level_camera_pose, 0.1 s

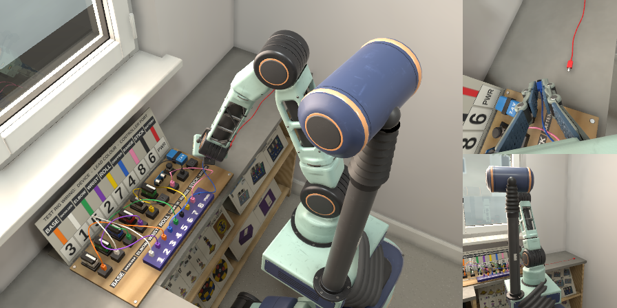R -75 1125 1044, -12 73 67, 99 15 2, 11. Base. Camera 1187, 0 74 67, 100 0 0
R481781511488573567599515502011 B500500500

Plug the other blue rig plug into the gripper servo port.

R480771507494576565594527478000
